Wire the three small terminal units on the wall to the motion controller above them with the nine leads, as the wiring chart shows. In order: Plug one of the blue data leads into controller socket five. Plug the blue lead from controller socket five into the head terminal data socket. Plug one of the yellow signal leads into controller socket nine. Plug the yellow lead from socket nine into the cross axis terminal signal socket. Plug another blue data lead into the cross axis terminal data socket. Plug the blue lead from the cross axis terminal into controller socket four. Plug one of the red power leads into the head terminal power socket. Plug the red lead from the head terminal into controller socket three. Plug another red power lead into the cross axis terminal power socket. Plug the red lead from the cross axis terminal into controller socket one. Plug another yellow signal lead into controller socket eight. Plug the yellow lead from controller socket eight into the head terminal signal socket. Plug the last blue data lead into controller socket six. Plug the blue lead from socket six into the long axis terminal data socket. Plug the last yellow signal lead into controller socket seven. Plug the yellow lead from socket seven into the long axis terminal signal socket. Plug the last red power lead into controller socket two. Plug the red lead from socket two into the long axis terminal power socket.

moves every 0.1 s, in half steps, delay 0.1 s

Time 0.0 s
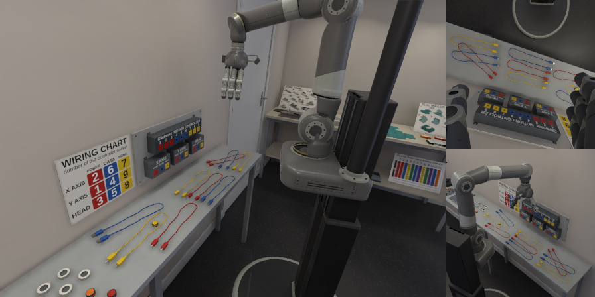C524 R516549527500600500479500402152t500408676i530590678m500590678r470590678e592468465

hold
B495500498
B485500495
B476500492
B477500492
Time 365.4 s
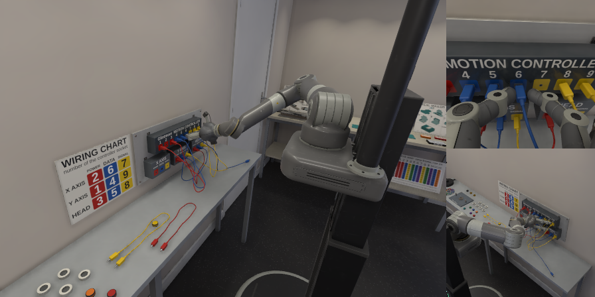C524 R463613543422538549554500584016t500481675i530624657m500520678r470625657e600539535

R505496491488500477500t500491503r500506494
R507496490488500477500t500491502r500507493
R507496490489500480500
R505498491491500482500t500494501r500506493
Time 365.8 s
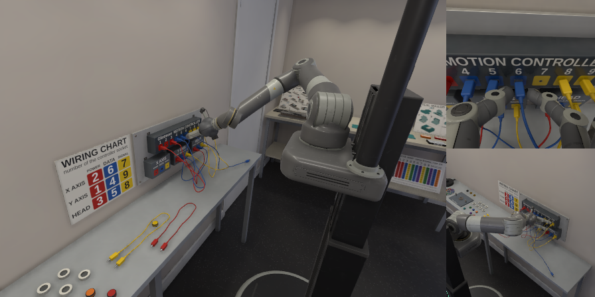C524 R465612543429554545552499585020t500477677i530624657m500520678r470624658e595522533

R502498492
R501498496497500495500t500496501r500505494
Rt500497501r500507492
Rt500504500m500496500r500503496
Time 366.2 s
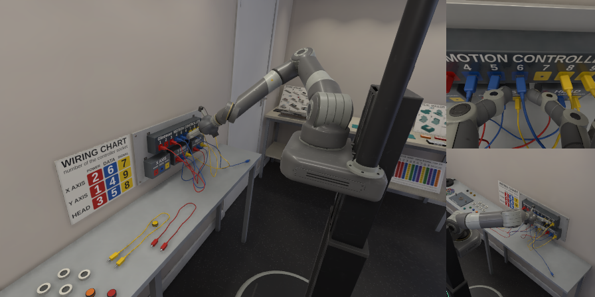C524 R466612542432561542552499585022t500475677i530624657m500520678r470624657e591513530

Rt500507499m500495500r500501499
Rt500507499m500495500
R501500498t500507499m500501500
Rt500506500r500502498
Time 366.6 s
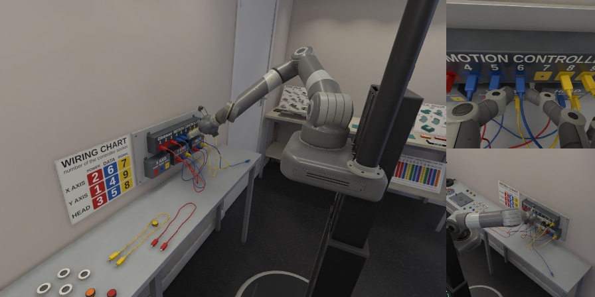C524 R466612541433561541552499586014t500479676i530624657m500517678r470622659e591512530

R500500500t500501500m500498500
Rt500510495i500497503m500480492r500501499
Rt500521489i500493506m500463481r500498502
Rt500530483m500453470r500494505
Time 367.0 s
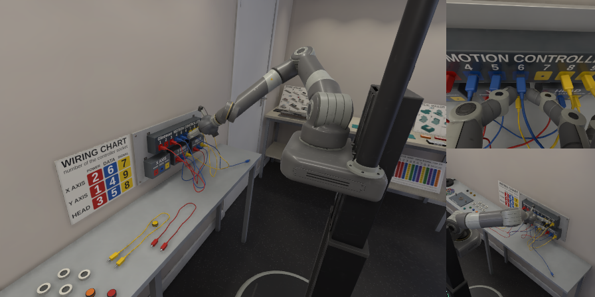C524 R466612541433562542552499585012t500483676i530624657m500518679r470621660e591512530

Ri500492506m500455471r500492506
R498500499i500492506r500492506
R493500502i500492506m500456472r500494504
R488500505i500492505r500498501
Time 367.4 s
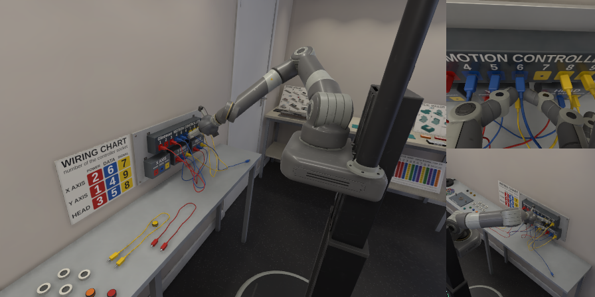C524 R466612541433562542552499585006t500484675i530615665m500514677r470611668e591512530

R483498507i500492505
R478498510t500528485i500492505r500502499
R476500511i500492505
R474500511e486514504
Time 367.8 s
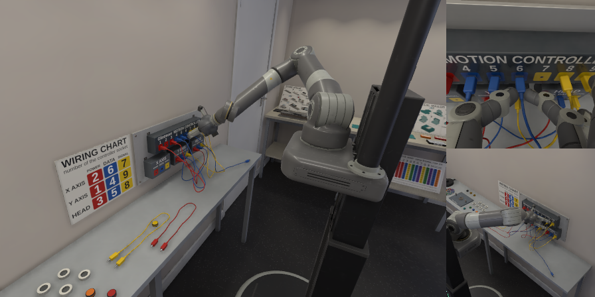C524 R465612542433562542552499585006t500485674i530606671m500514677r470604673e589512530

R471498514e486512504
R467498517
R467498517
hold
